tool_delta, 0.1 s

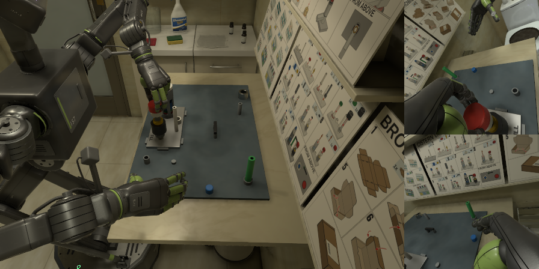R -108 494 398, 1 57 82, 100 1 -2, 96, tips 15 -12 123, 21 106 124, 4 106 125, -13 107 122, -28 104 102. L -154 500 706, 3 100 -2, -61 4 79, 39, tips 15 -18 124, 24 -72 126, 6 -73 125, -10 -42 56, -22 -42 51. Base. Camera 674, 0 67 74, 100 0 0

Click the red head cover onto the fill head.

R500500500t500500500 L499500505500500500485t501480496i499511498m499511497r500501500l501501501 B500500500
